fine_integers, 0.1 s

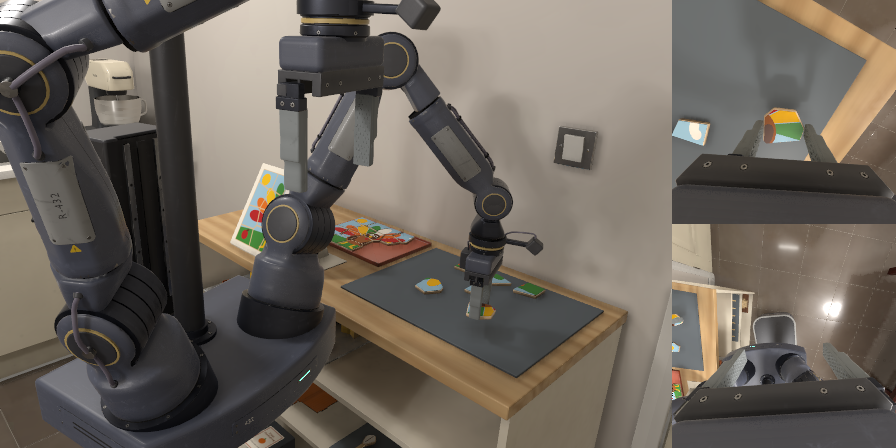R 354 -130 453, 0 0 -100, 0 -100 0, 110. L 363 397 61, 1 0 -100, 8 -100 0, 58. Base. Camera 644 -571 587, -51 79 -35, 84 55 2
35402,-12982,45334,31416,-4,-40,11000,36326,39698,6057,31369,1187,81,5786,0,0,0

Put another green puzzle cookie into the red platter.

35401,-12958,45339,31417,-4,-16,11000,31758,42926,6107,31188,3715,0,5308,3,0,-2
